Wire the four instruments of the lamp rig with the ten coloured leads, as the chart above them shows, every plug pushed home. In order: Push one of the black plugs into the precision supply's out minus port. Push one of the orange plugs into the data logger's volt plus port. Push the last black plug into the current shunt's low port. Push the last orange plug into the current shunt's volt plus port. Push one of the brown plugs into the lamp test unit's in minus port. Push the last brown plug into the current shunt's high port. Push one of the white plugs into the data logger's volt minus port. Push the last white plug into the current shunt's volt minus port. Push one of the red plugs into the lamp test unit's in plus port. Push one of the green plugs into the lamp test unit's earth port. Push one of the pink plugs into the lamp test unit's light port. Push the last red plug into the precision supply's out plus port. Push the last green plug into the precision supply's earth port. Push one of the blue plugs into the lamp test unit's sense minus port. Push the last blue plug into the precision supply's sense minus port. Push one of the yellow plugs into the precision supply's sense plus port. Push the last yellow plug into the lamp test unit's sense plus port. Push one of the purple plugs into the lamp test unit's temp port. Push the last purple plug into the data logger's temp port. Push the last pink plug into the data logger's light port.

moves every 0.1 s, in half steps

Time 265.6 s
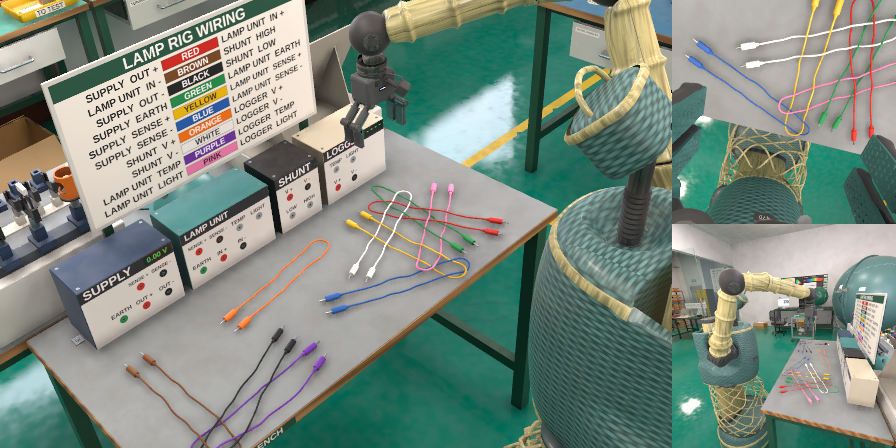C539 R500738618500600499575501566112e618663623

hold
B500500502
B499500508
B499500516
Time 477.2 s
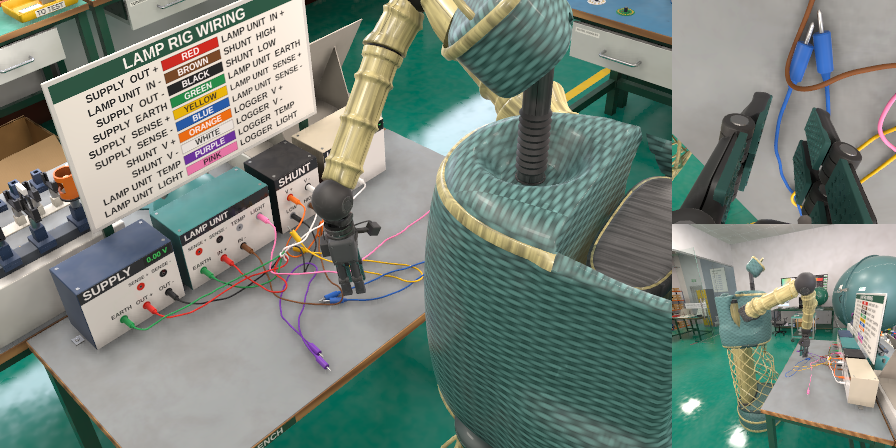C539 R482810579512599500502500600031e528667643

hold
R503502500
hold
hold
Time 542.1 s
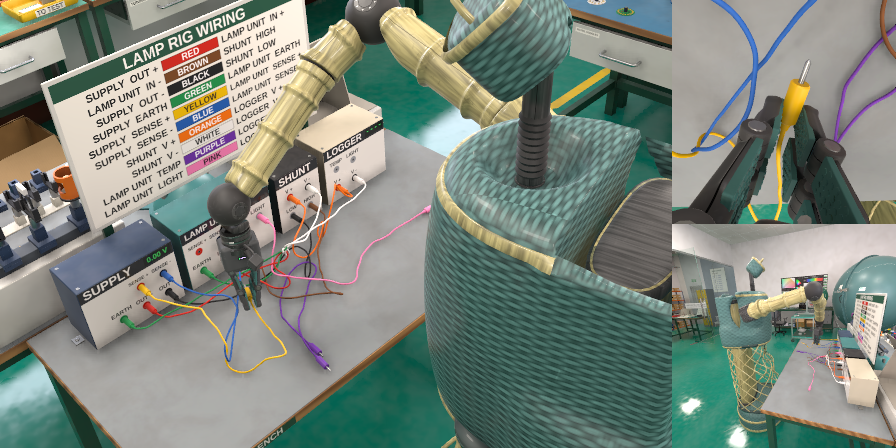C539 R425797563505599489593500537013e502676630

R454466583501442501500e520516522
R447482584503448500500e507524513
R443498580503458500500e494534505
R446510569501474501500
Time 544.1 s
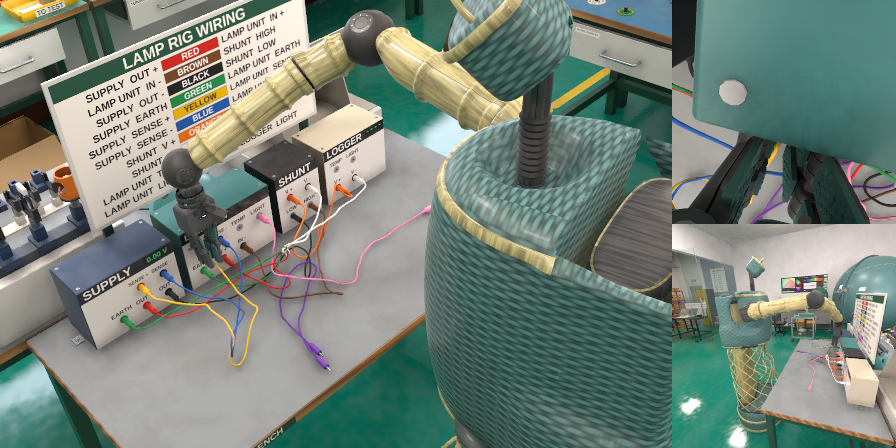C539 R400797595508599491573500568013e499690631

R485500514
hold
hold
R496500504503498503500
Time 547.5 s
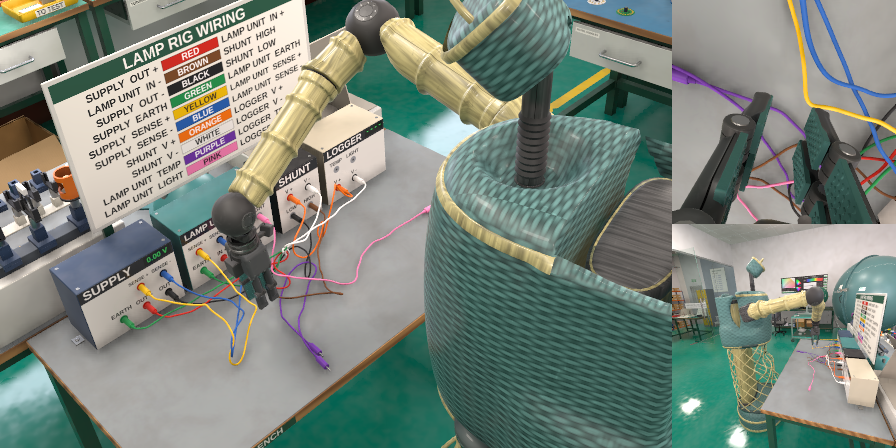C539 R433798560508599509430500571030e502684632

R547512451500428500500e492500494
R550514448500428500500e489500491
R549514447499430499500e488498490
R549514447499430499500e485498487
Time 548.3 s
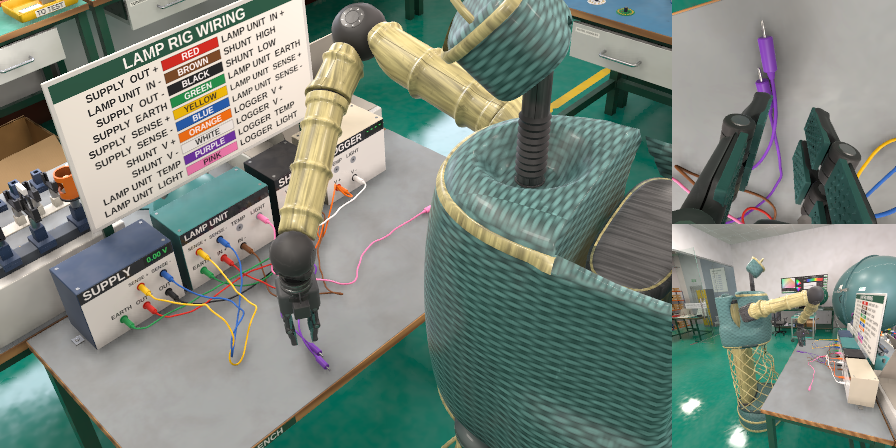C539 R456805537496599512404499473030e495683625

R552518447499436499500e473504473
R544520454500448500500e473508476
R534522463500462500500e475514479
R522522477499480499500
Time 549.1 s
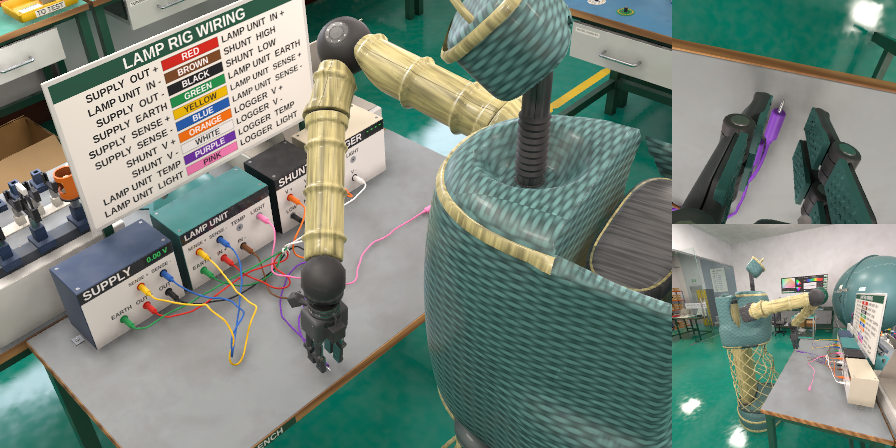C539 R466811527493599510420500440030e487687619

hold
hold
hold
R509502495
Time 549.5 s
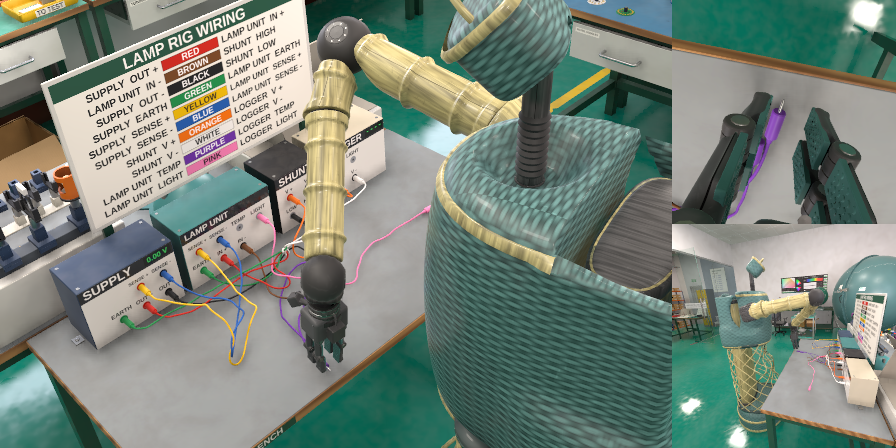C539 R466811527493599510420500441030e487687619

R517506489500502500500
R512516492
R501528499e493528498
R497534503e496532504
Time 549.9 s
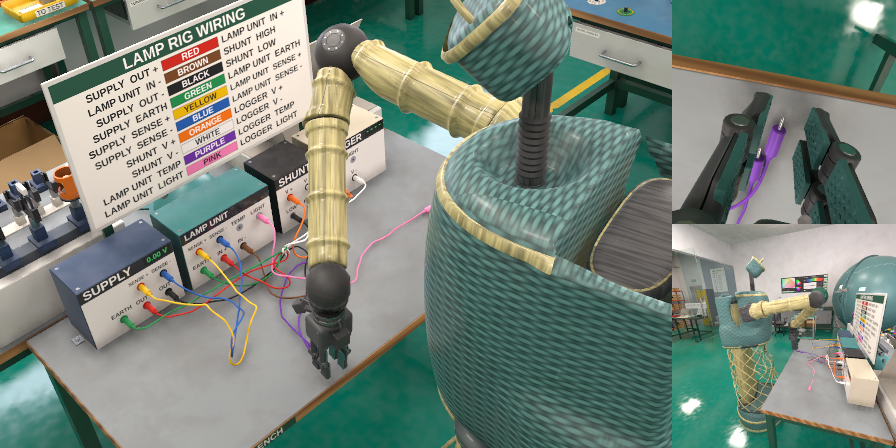C539 R468816526493599510419500441030e485690618

R498530504
R499522501
R497514503
R488506516
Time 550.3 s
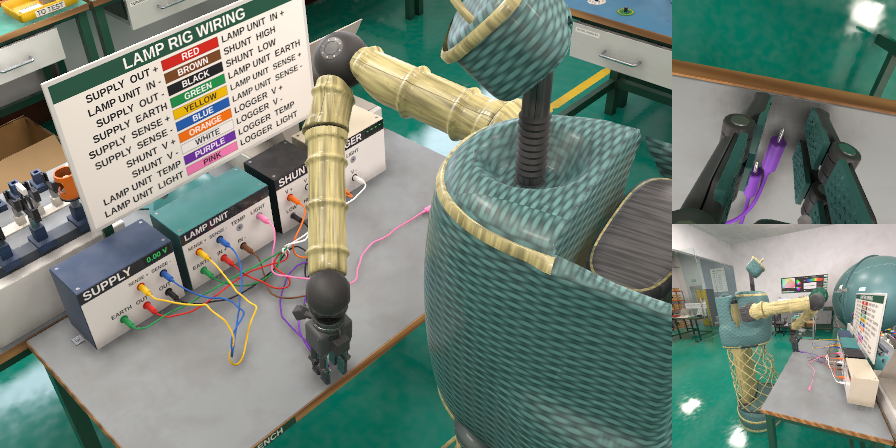C539 R467820527493599510419500441030e484694618

R479500530e519490521
R474500537e522492521
R474500537e520492519
R475500531e516492515
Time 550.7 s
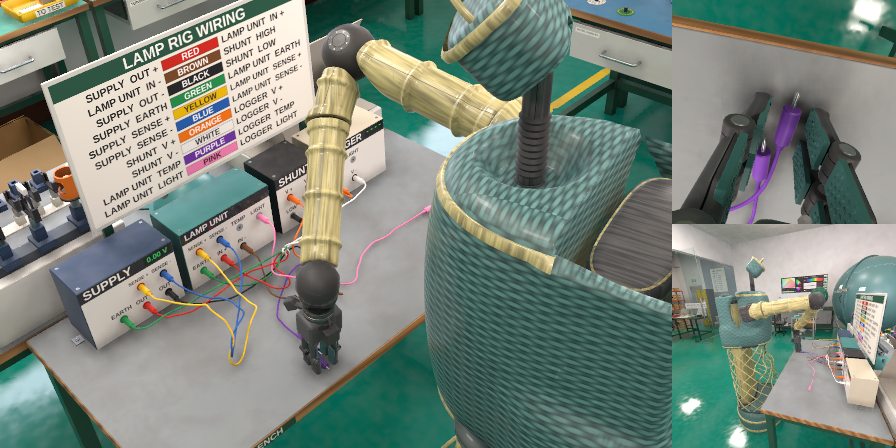C539 R462820534493599510419500441030e489692622

R481500526e514492512
R489500515e507496505
Re503500503
hold
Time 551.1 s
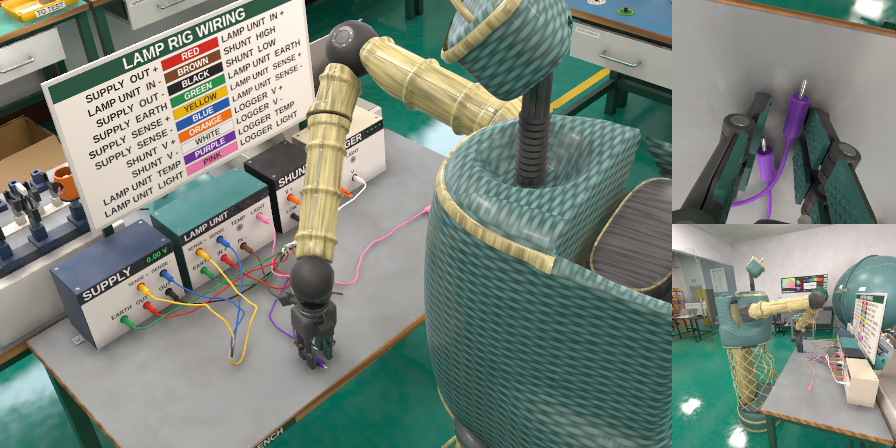C539 R460820537493599510419500441030e490691624

hold
hold
hold
hold
hold
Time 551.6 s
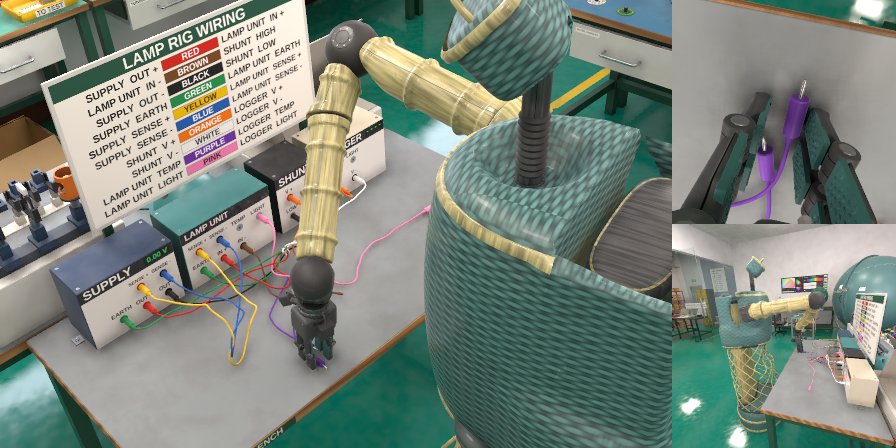C539 R460820537493599510419500441030e490691624

R500490500
R497482500
R487484504500490500500
R481492506501482499500
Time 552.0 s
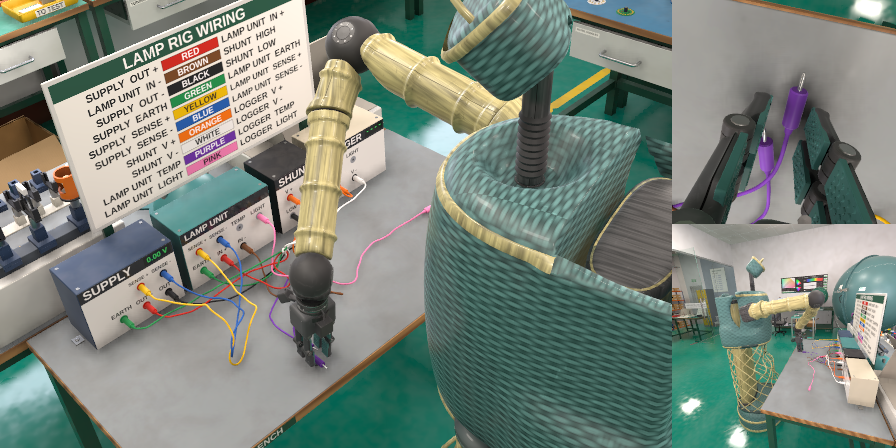C539 R459817537492599510421500439030e491688623

R486506505501486499500
R494518500e497516503
R500514500e501518507
Re501512504
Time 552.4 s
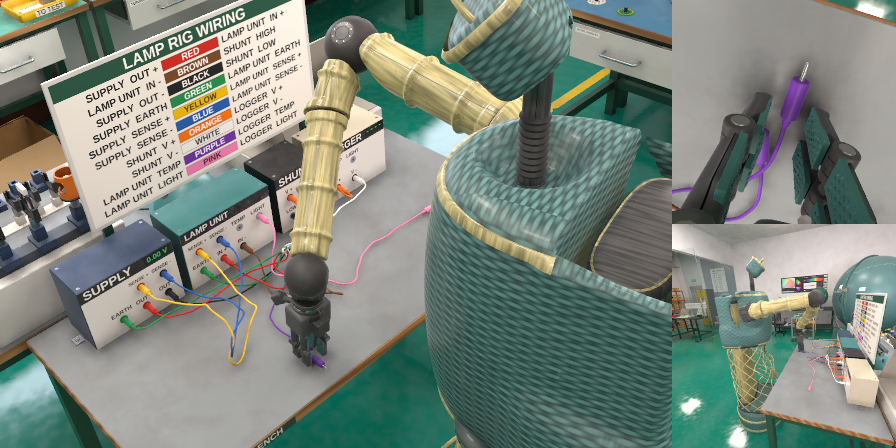C539 R457818538492599510425501434030e490688623

hold
hold
R497510500497500500469
hold
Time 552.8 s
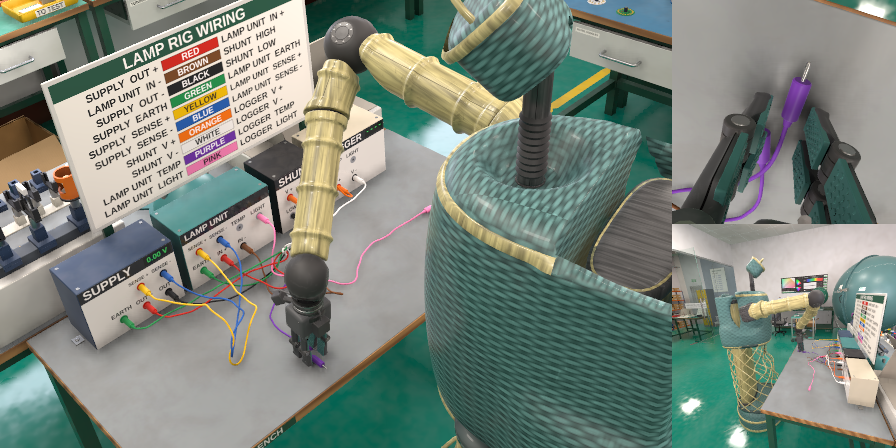C539 R457818538493599511425502434026e490688622

R497512500
R500512503499500501500
hold
hold
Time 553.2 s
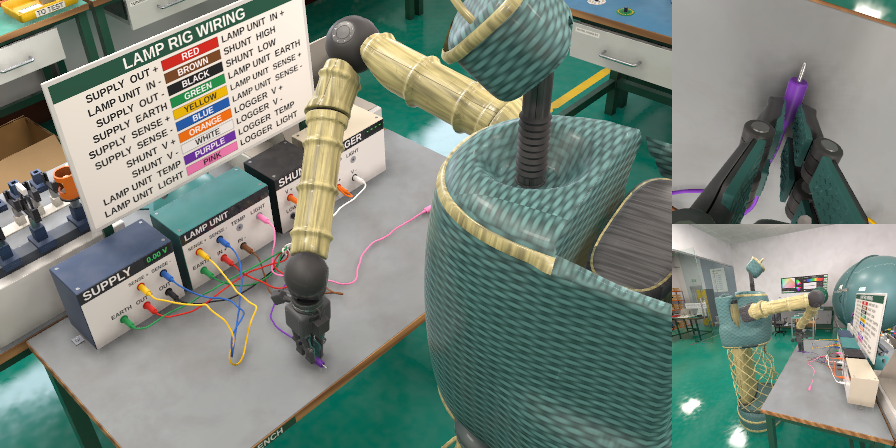C539 R457818538492599509425500434010e491689623

hold
hold
R499514501501500501521
hold
hold
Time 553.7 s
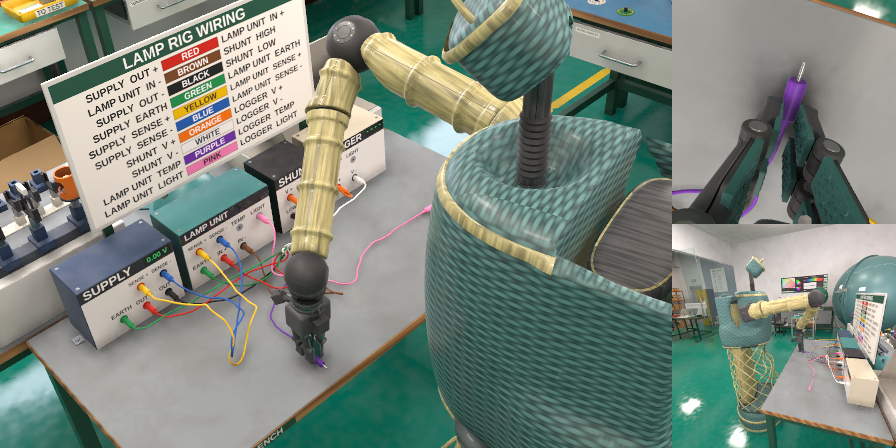C539 R457818538492599509425500434020e491688623

hold
hold
hold
hold
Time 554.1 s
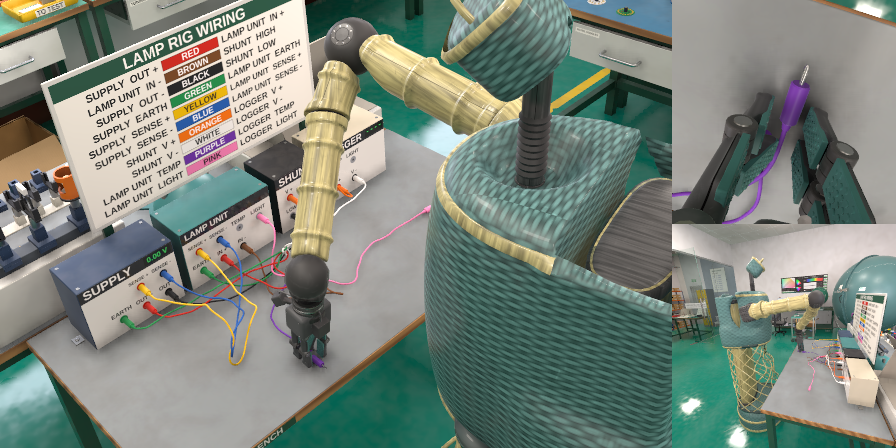C539 R457819538492599510425500434027e490689623

hold
hold
hold
hold
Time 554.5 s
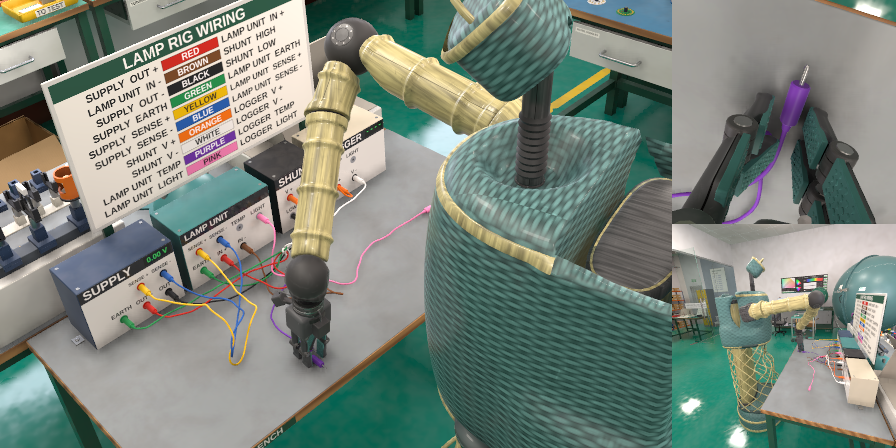C539 R457819538492599510425500434027e490690623

R501502501500500500468
hold
hold
hold
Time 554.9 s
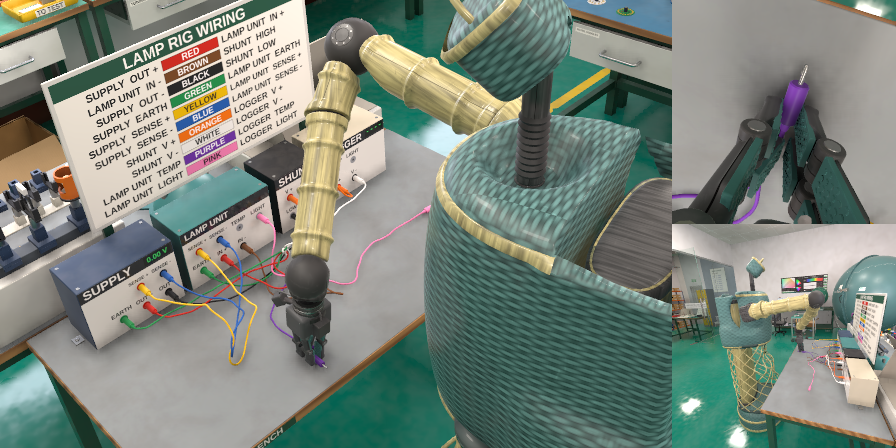C539 R457820538492599509425500434013e490690623

hold
hold
R500502500
R499498501
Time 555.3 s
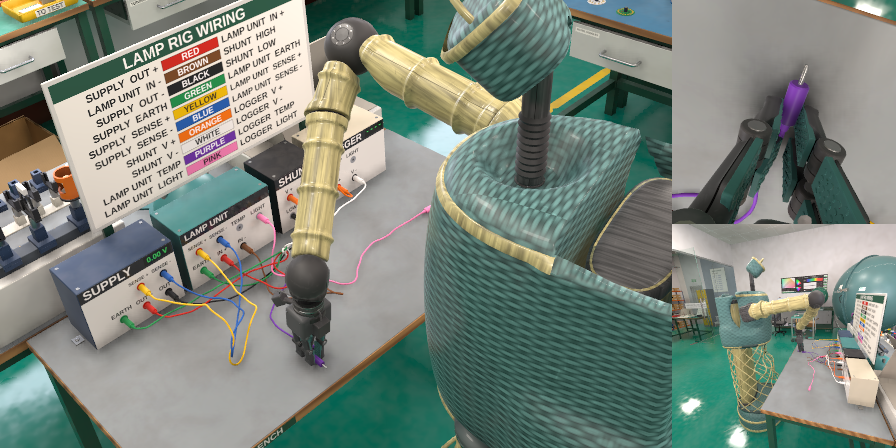C539 R457819538492599510425500434013e490689623

R498480507499504499500
R497464514500512500500
R493460525500532500500e527476521
R490464536500552500500e533486527
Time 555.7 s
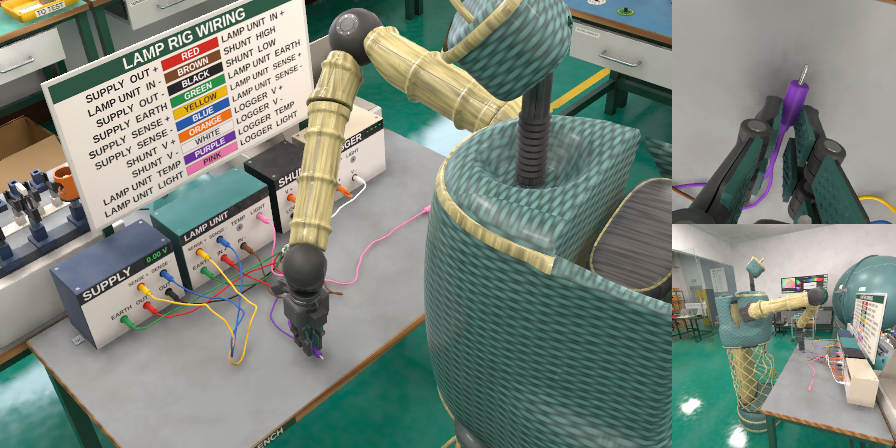C539 R456813541493599510418500443013e494685625

R487468548500564500500e538490533
R485472555500572500500e540494531
R484476556500574500500e538496530
R484478556500574500500e537496528
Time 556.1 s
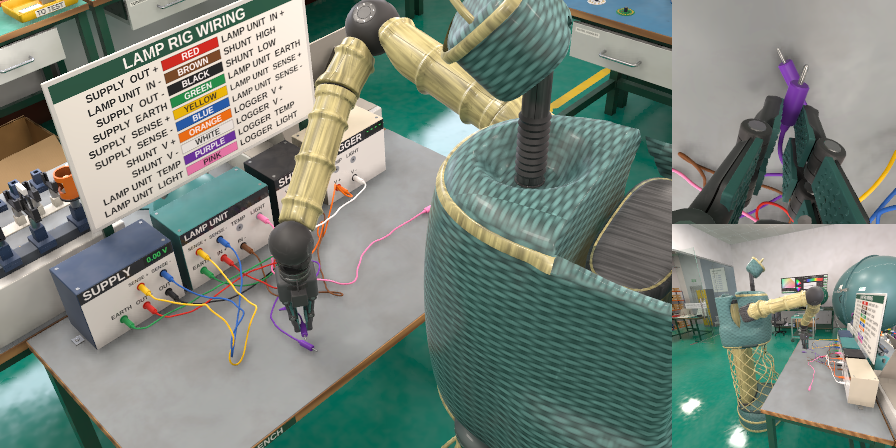C539 R453807552499599512400500491013e503683632

R484480556501576499500e534496525
R485482552500576500500e533496521
R485482549500574500500e533494521
R485480549500574500500e532494520
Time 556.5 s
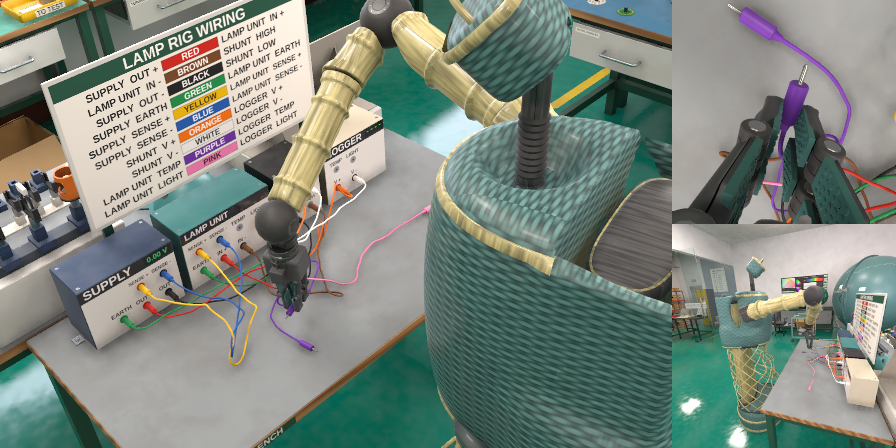C539 R450803564505599510411500546013e510683638

R485480549501574499500e530500521
R484482547500574500500e530498518
R484484547501576501500e529496517
R485484546501576501500e528498515
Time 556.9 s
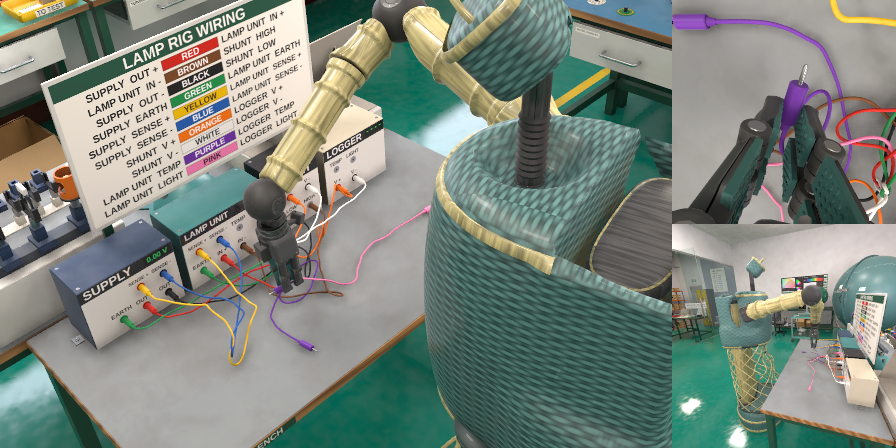C539 R446799574510599505450500587013e517682642

R484484547500574500500e526498514
R484486547500574500500e525498512
R482488549500576500500e524498511
R480490549501574501500e524496511
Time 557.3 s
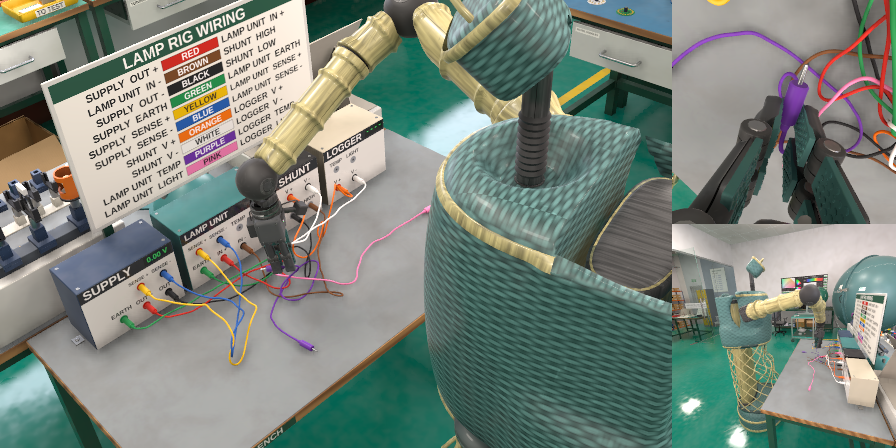C539 R443796585511599499504500600013e523681645

R477490551501574501500e524496511
R474492551501574501500e519498509
R469496555501572501500e514500506
R468502557501564501500e507506505
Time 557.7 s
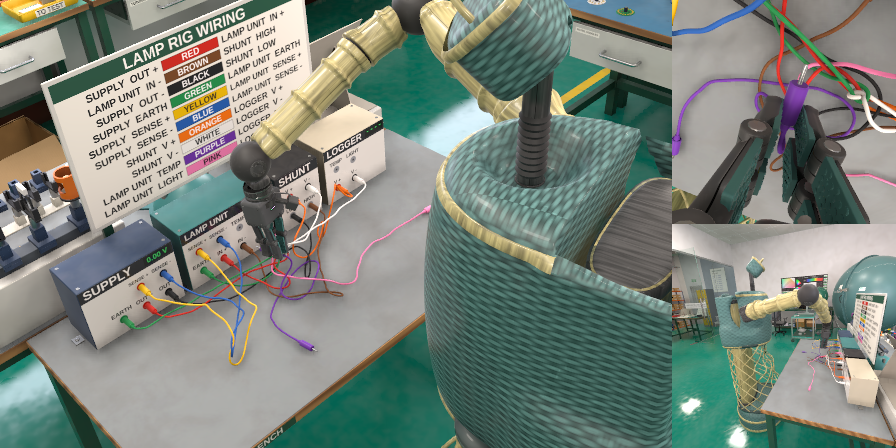C539 R437794596509599494556500583013e527681647

R464506555500544500500
R465510548500524500500
R473512536
R482510522501502501500
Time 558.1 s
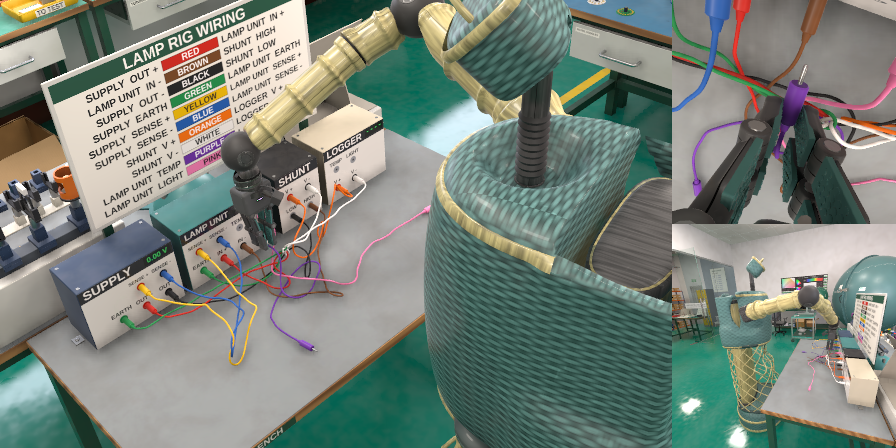C539 R430796607508599492573500568013e526683647

R491504508
R497500503
hold
hold
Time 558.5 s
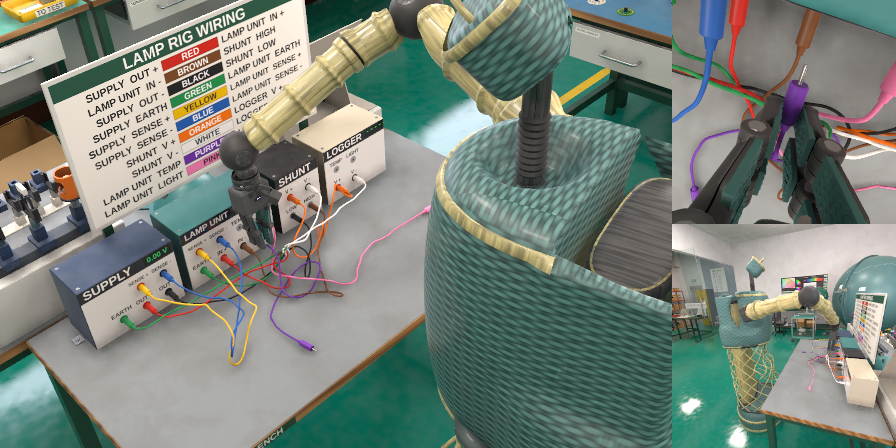C539 R429797608507599492573500568013e525684646

R487500509500502500500e499510501
R476500522
R475500523
R479498519
